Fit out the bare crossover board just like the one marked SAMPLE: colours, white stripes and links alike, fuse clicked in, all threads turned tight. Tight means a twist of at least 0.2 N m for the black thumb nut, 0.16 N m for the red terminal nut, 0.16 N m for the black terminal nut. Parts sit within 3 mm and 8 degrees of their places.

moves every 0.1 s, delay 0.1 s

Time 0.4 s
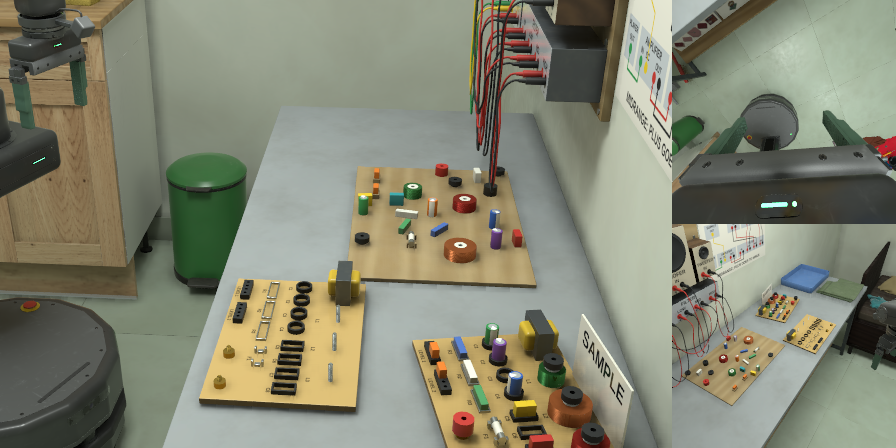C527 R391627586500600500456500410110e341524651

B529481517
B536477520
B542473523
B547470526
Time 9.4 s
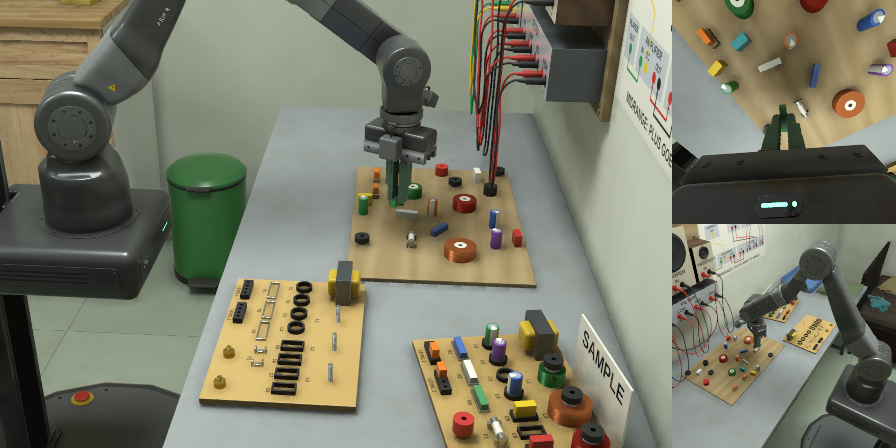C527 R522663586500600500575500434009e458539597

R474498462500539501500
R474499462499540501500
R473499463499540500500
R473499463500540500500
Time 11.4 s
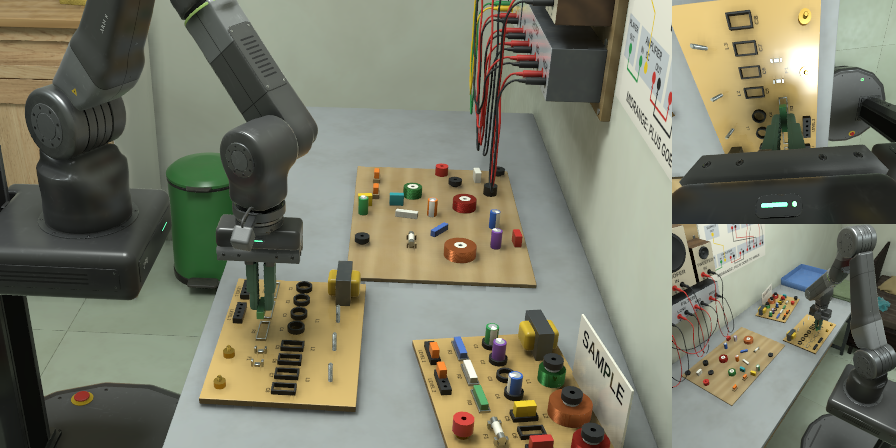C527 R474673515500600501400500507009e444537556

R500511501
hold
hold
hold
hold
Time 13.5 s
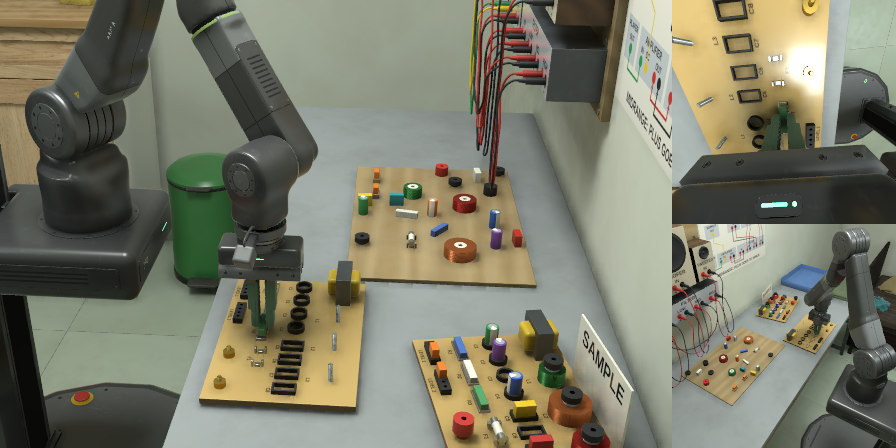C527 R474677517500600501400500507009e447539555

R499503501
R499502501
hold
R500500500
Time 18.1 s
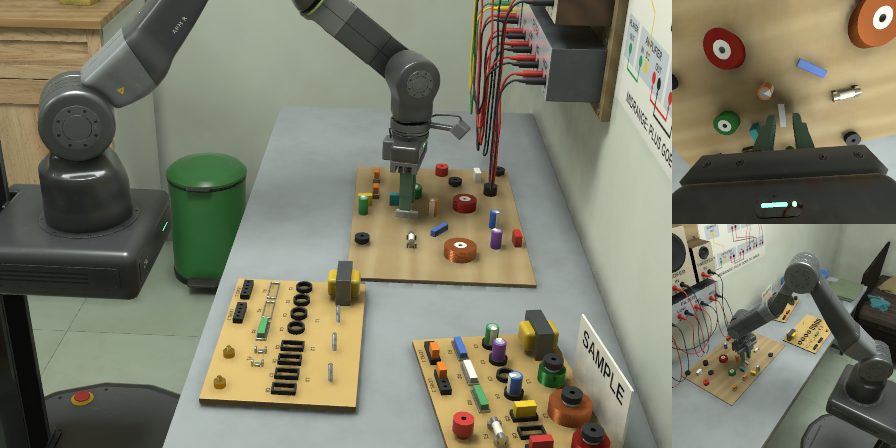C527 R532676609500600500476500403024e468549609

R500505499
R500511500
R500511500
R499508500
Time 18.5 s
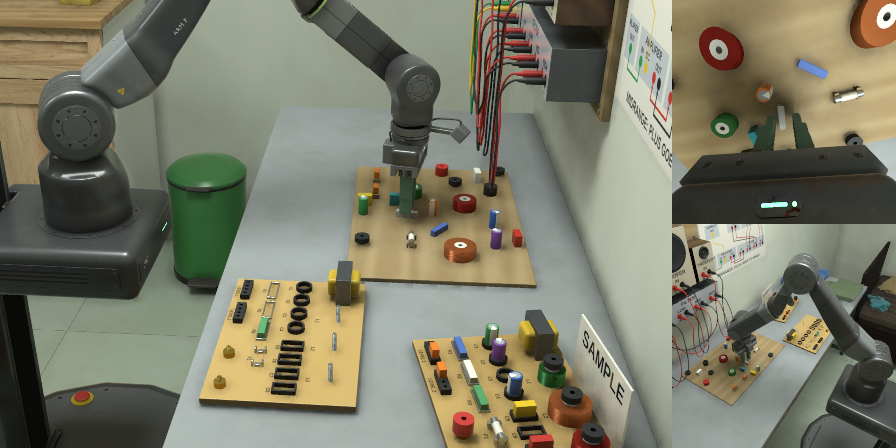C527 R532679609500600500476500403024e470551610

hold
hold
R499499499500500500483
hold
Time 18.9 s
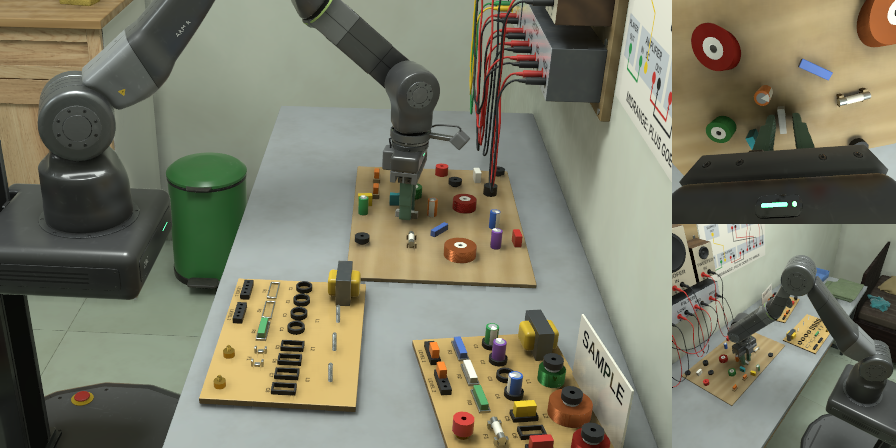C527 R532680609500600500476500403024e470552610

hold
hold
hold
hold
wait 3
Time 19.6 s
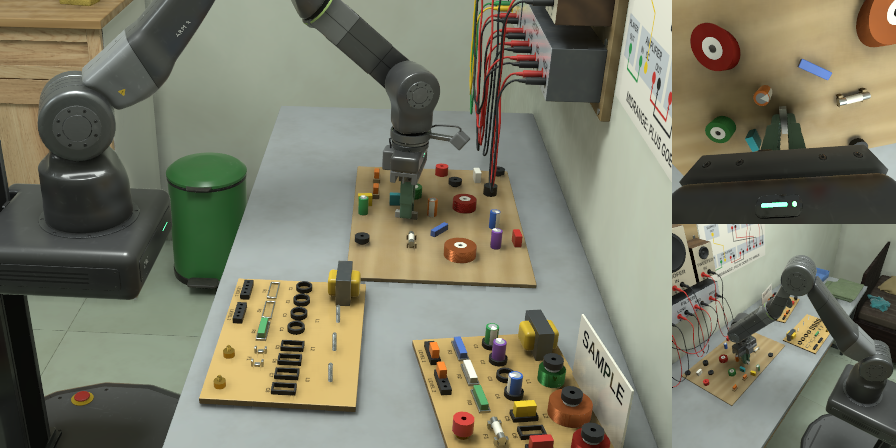C527 R532680609500600500476500403009e471552610

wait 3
R499491500
R499483500
R499475500
R498471497500501500500
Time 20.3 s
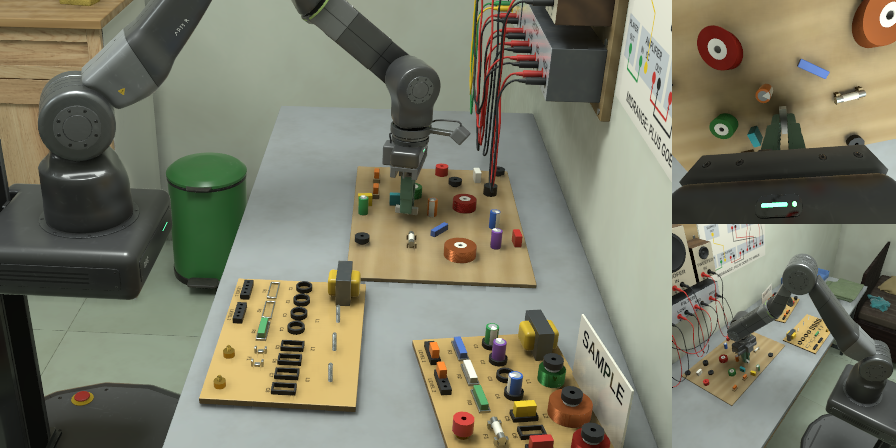C527 R532674609500600500476500403009e467549609

R490470486500505500500
R480473472500510500500
R472482460501517500500
R467492453500523500500
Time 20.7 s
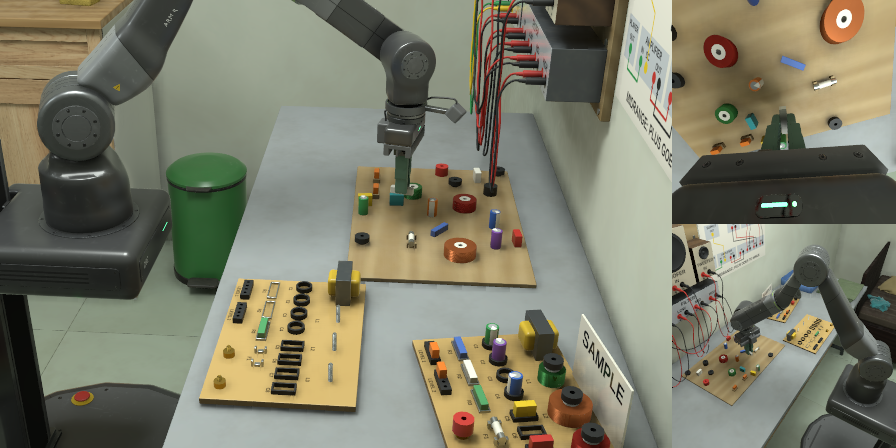C527 R526664601500600500466500406009e458540602

R464498449500527500500
R463499449500528500500
R463500449500528500500
R464500449500527501500
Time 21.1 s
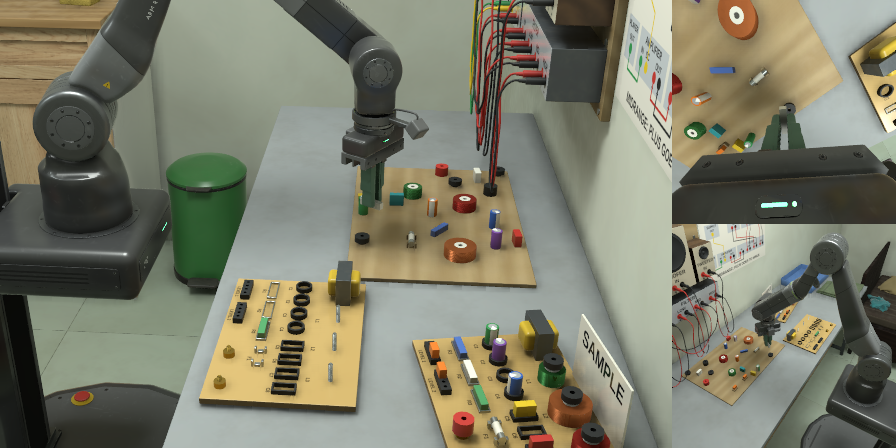C527 R511663580501600500432501427009e450534592

R464499449500527501500
R464499449499528500500
R464499449499528500500
R463500449499527500500
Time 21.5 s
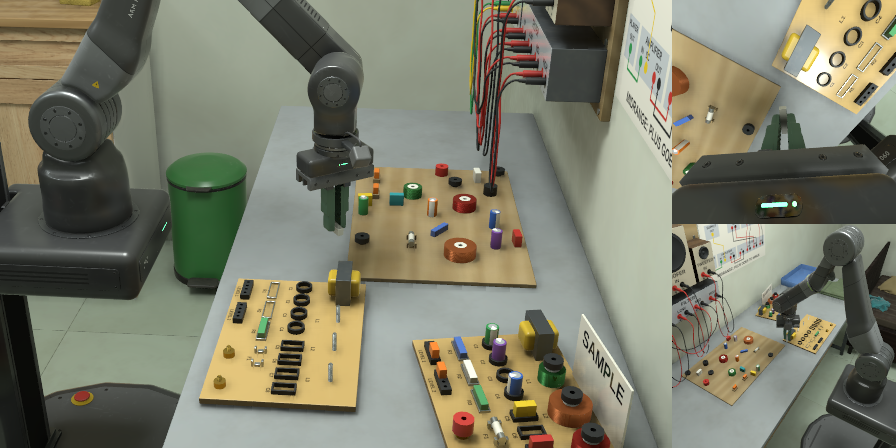C527 R496663558500600501408501461009e444531581

R464500449499527500500
R465502451499526501500
R470508458500521501500
R476516467500514500500
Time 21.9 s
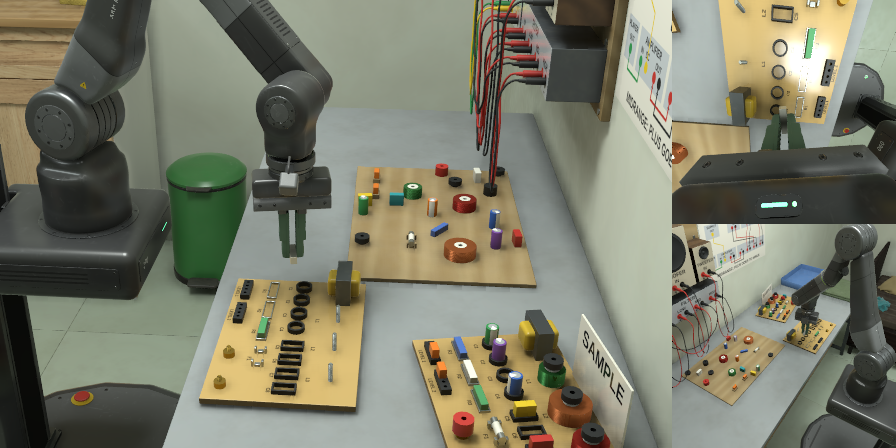C527 R481664537500600501400500498009e439530570

R486522480499507500500
R494525492
R499522499
R500517500
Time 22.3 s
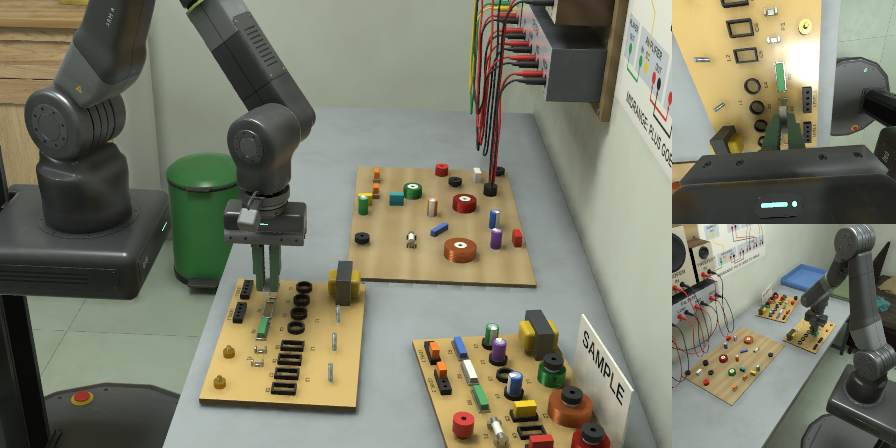C527 R475675530500600500400500508009e446535564

R499509500
R499503501
hold
hold
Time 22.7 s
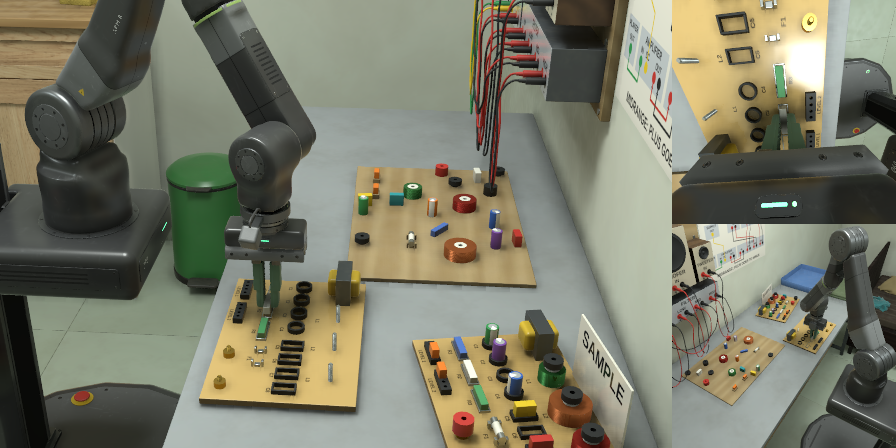C527 R475677530500600500400500508009e448537563

hold
hold
hold
R500500502
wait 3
R499500500
R499501500
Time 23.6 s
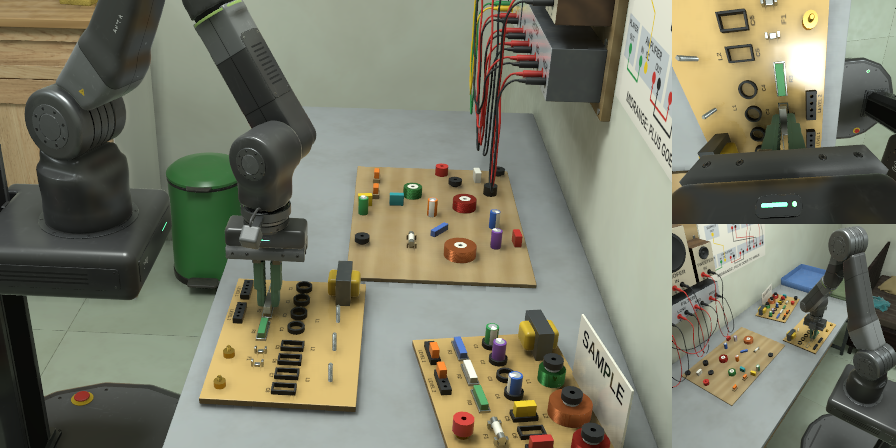C527 R476677530500600500400500508009e448537563

R499503500
R499504500
R499504500
R499503500
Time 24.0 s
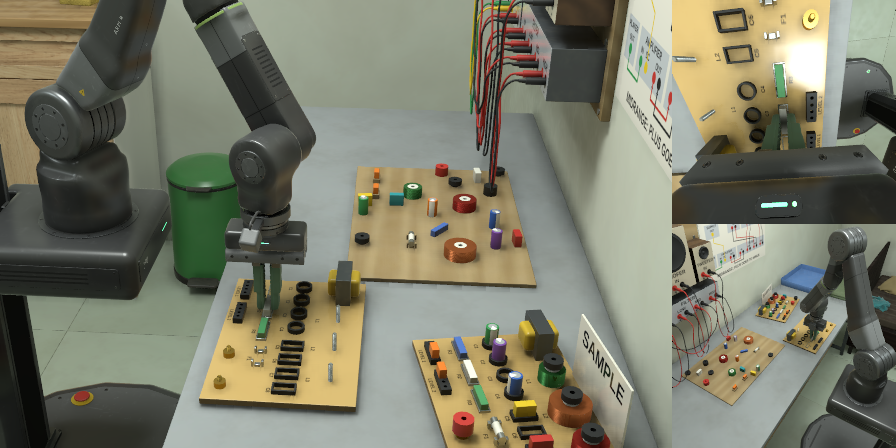C527 R475679530500600500400500508009e449538562

hold
hold
R499501501500500500510
hold
hold
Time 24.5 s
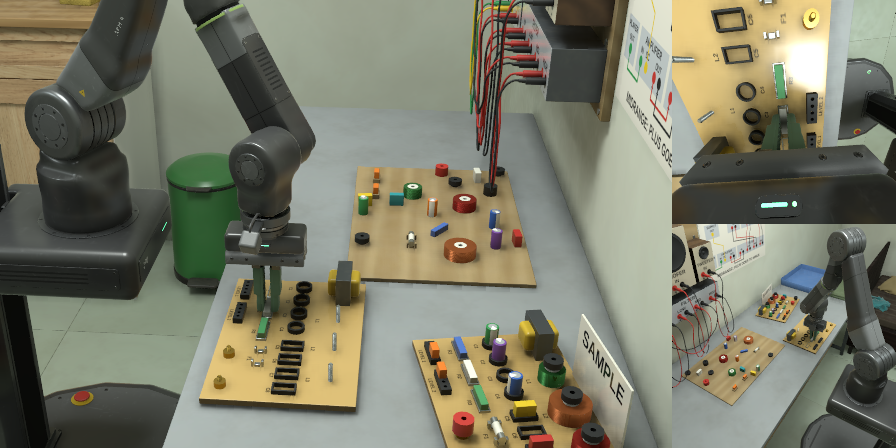C527 R475679530500600500400500508019e449538562

hold
hold
hold
R500494500
R500487500
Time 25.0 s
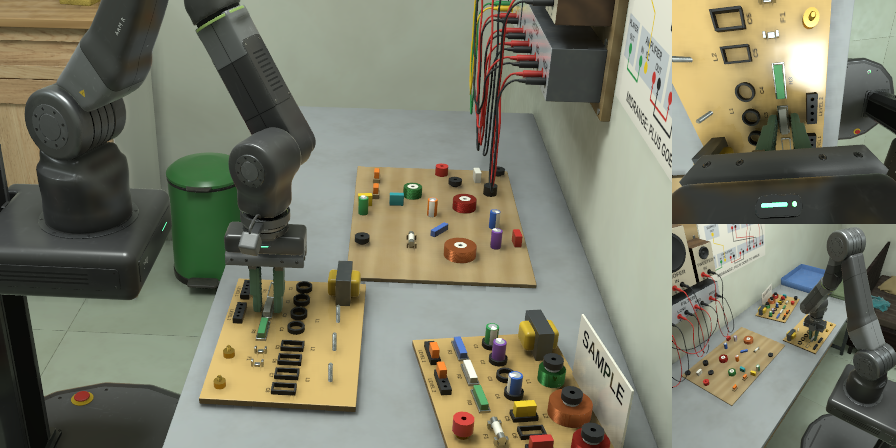C527 R476678530500600500400500508019e449538562

R499480501
R501475503500499500505
R511473511500493500500
R521474521500485500500
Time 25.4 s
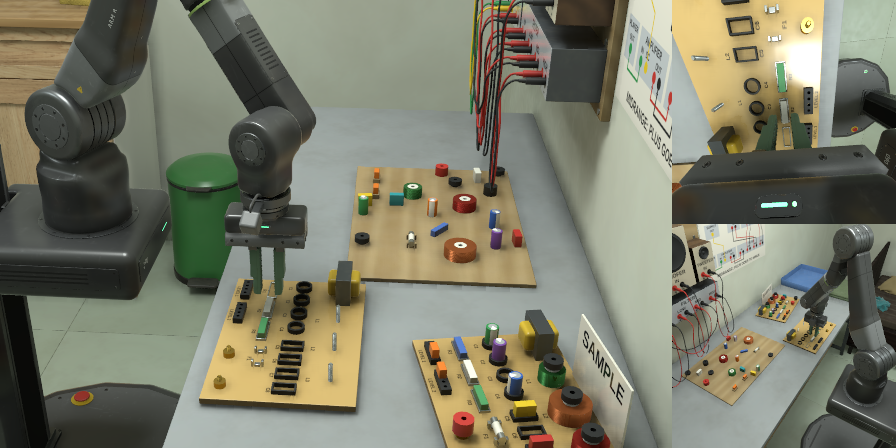C527 R479668533500600500400500500024e442533567

R529483528500474500500
R532492532500466500500
R535498533500462500500
R534499533500461500500
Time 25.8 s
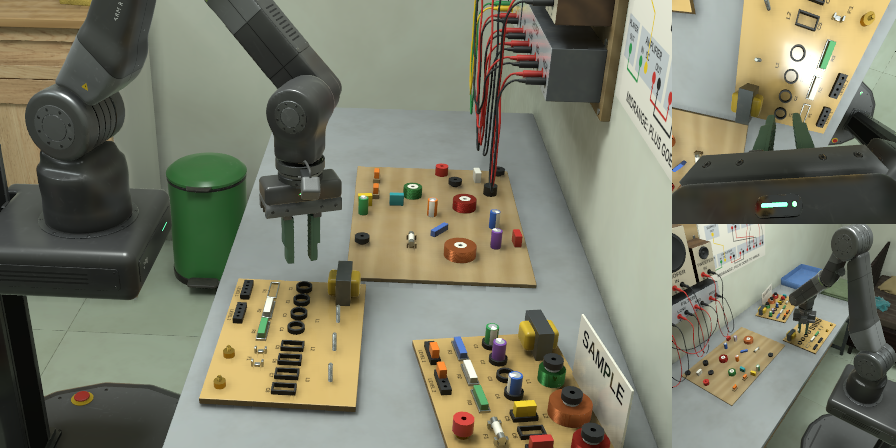C527 R493665546500600500412500452024e445532575

R534500533501461500500
R534500533501461500500
R534500533500462499500
R533499532500462499500
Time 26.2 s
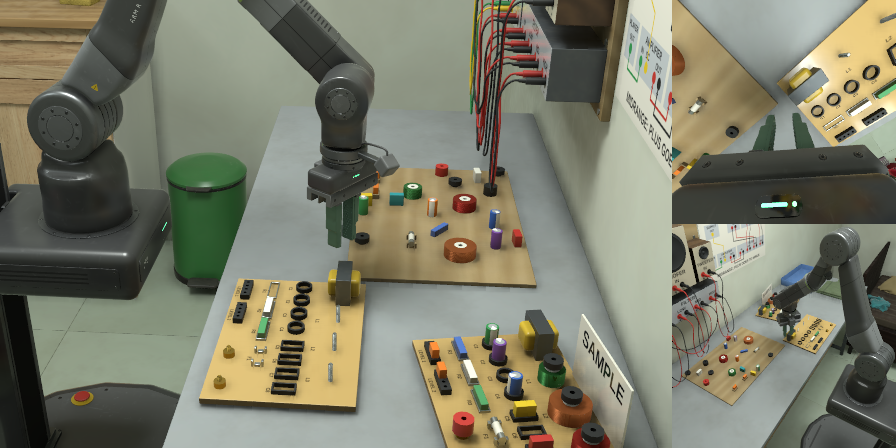C527 R508665560500600500453500412024e452535582

R533499532501461500500
R534500532501461500500
R534500533500461499500
R533499533500462499500
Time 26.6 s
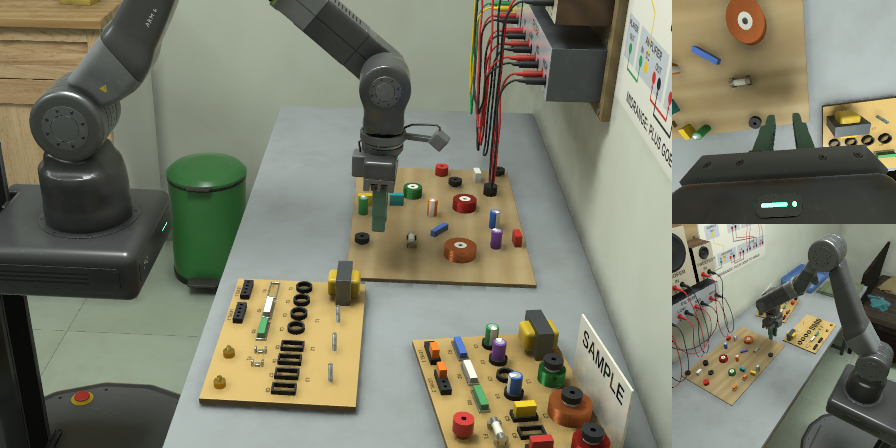C527 R521665572500600500502500400024e459540589

R533499533500462500500
R534500532500461500500
R534502532501461500500
R532505531501464500500
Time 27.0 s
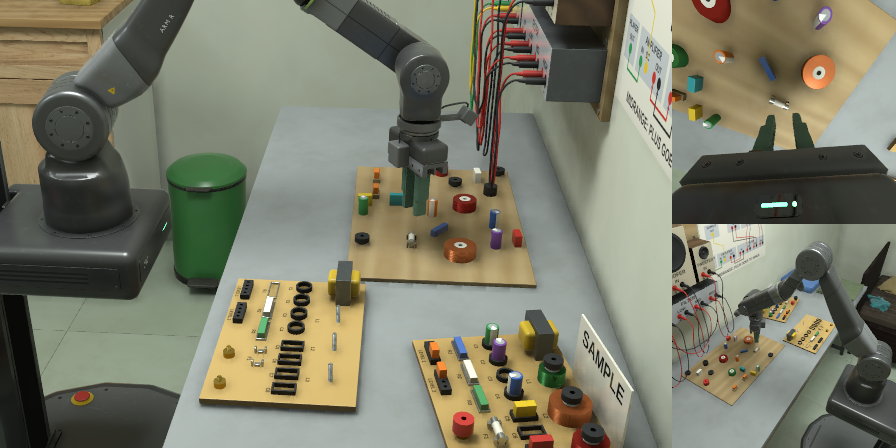C527 R536665586499600500556500417024e467546596

R526514525500475499500
R519521518500487499500
R510522510
R503518503
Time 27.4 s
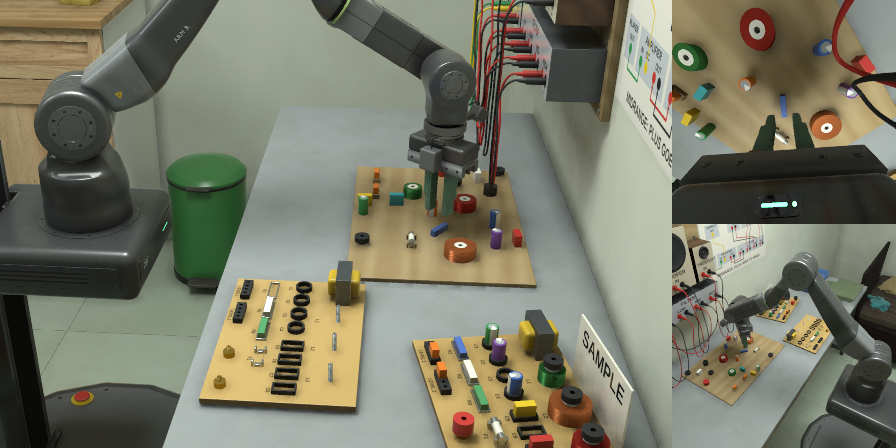C527 R545674594499600500575500434024e475554601

R499510499
hold
hold
R499499500
R499500500
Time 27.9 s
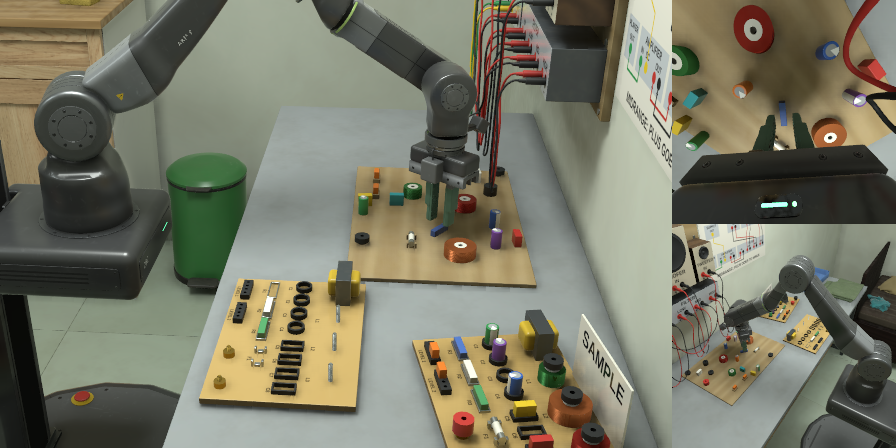C527 R545676594500600500575500434024e476556601

R499505500
R499510500
R499510500
R499507500
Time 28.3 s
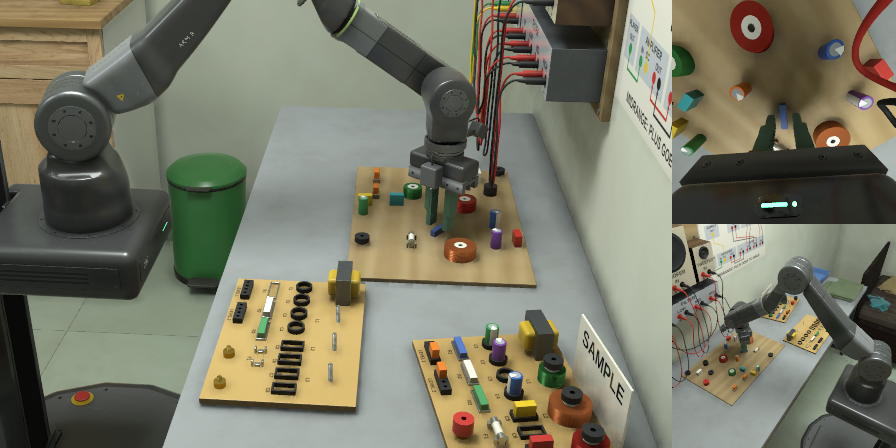C527 R545679594500600500575500434024e477557601

R499503500
R499501500
R500500500500500500483
hold
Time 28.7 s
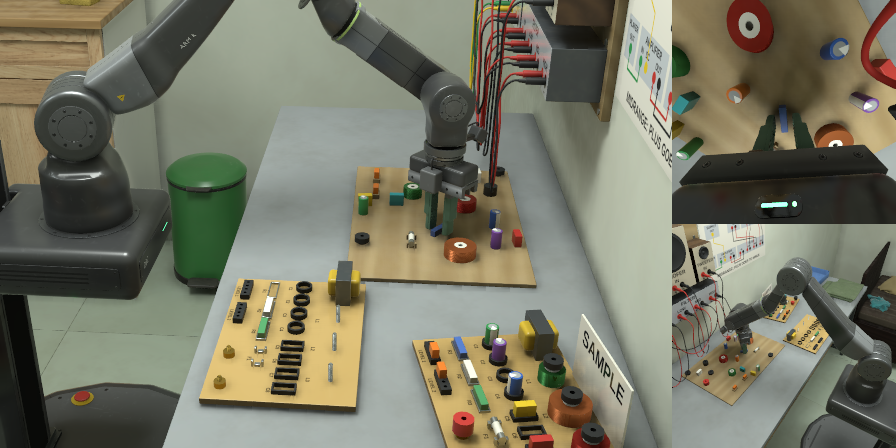C527 R545680594500600500575500434024e478558602

R499499500
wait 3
R499499499500500500497
R499499499500500500504
hold
hold
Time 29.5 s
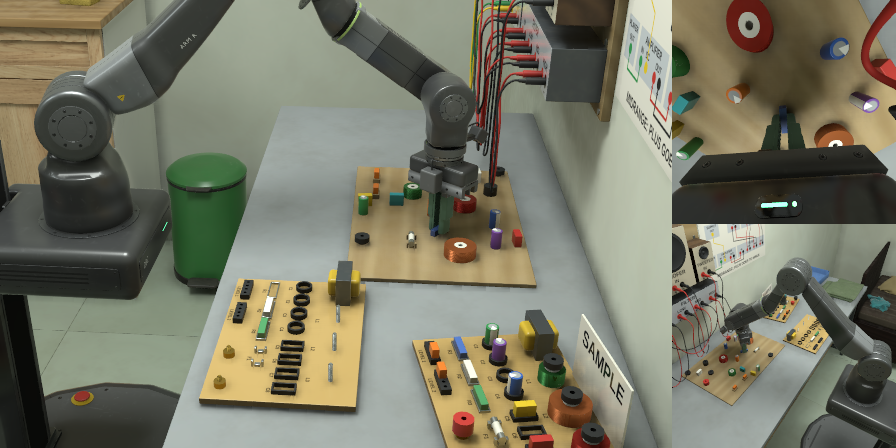C527 R545680594500600500575500434009e478558602

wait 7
R499499499
hold
hold
hold
R499492500
R499483500
R499475500
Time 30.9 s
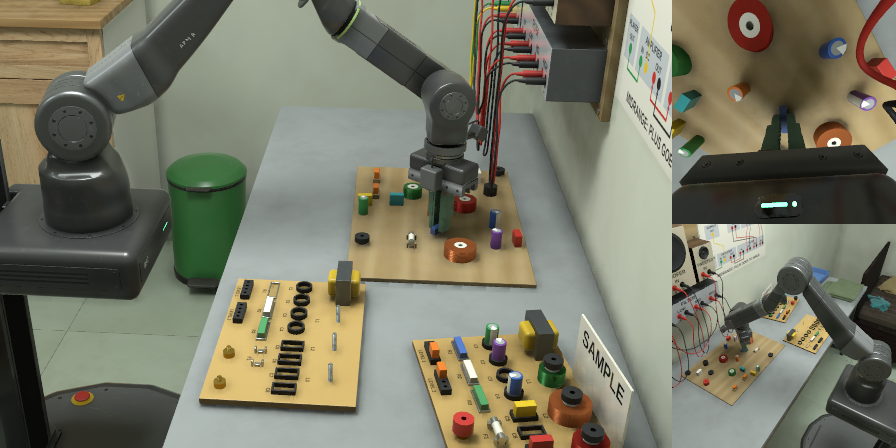C527 R545677594500600500575500434009e476556601

R498470498500501500500
R489470491500506500500
R478474484500513500500
R471483479500523500500
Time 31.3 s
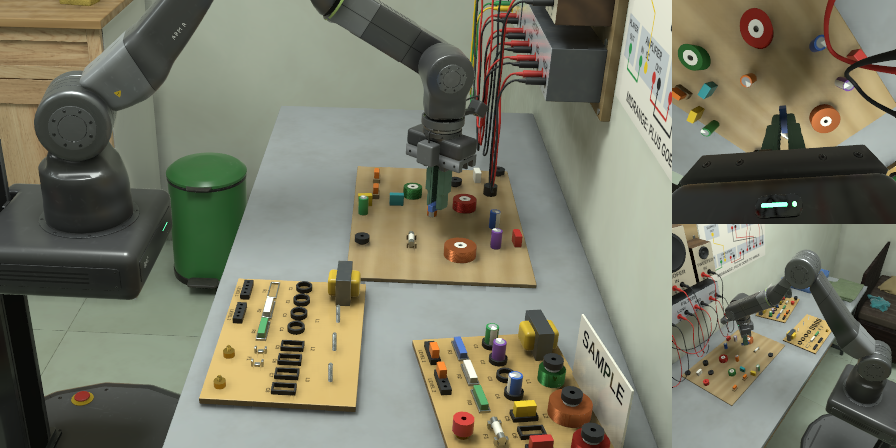C527 R540665591500600500568500427009e469548599

R468491477500532500500
R467497476500537500500
R467499475500538500500
R467499475500537500500
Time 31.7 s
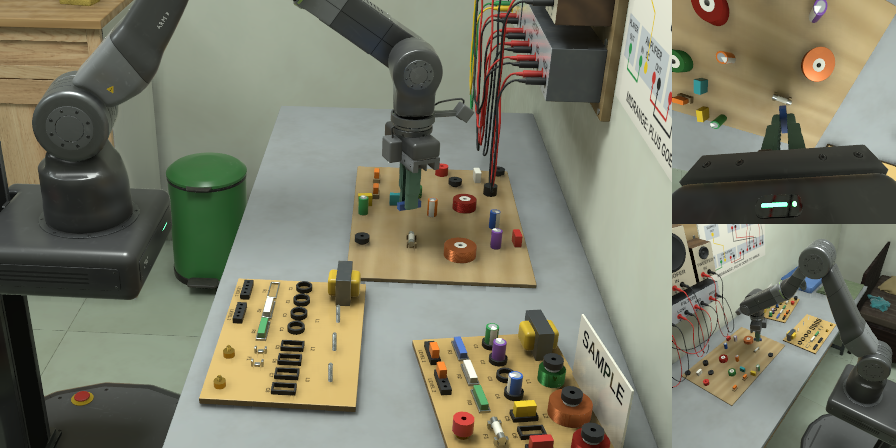C527 R527663581500600500523500403009e460541594

R466499476500537500500
R466499476500537501500
R467500476500537501500
R467500476500537500500
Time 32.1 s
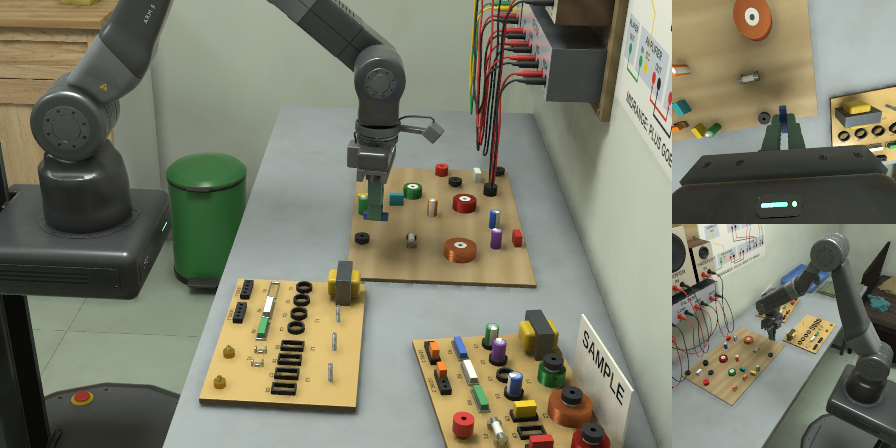C527 R512663570500600500468500405009e453536588

R467499476499537500500
R467499475500537500500
R467499476500537500500
R467499476500538500500
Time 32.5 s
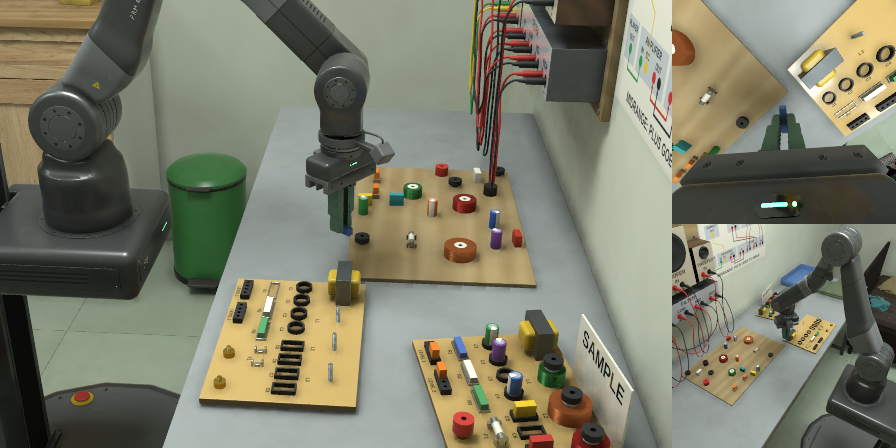C527 R497663559501600500419501442009e446532583

R466500476499537501500
R467501476499537501500
R467502476500536500500
R469508478500530500500
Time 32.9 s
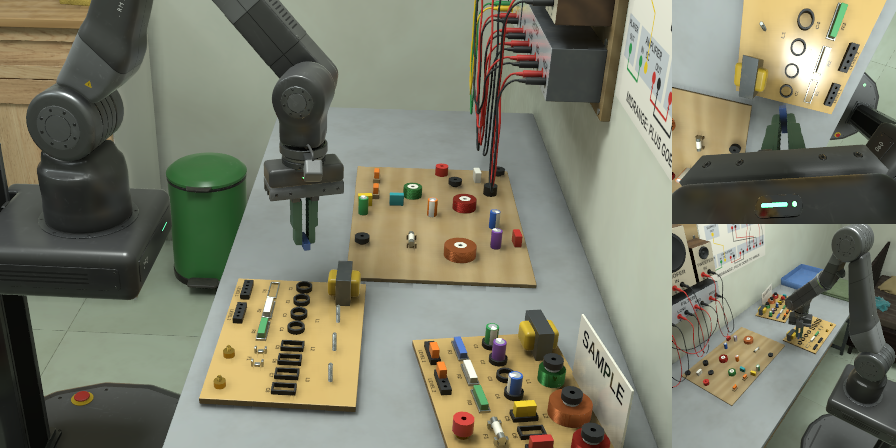C527 R483664548500600500400500492009e440529578

R472515481500522500500
R482522488499512500500
R492524494
R498522499
